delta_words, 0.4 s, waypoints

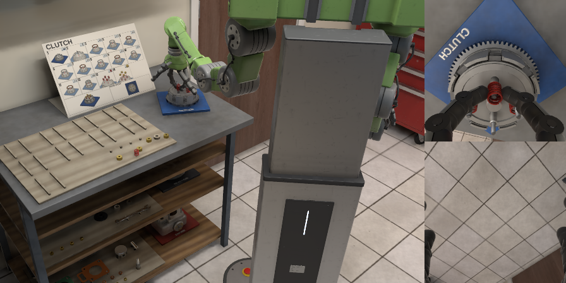R 633 890 1520, 0 100 0, -100 0 6, 126, tips 18 -74 147, 18 74 147, -18 74 147, -18 -74 147. L -122 881 1723, -1 100 0, -85 -1 53, 126, tips 18 102 129, 18 -104 128, -18 -14 147, -18 14 148. Base. Camera 976, 2 55 83, 100 -3 0

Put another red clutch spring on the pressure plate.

R right 1 away 1 tipaway 0 L down 13 tipright 1t500500501i500499498m500512495r500488496 B500500500
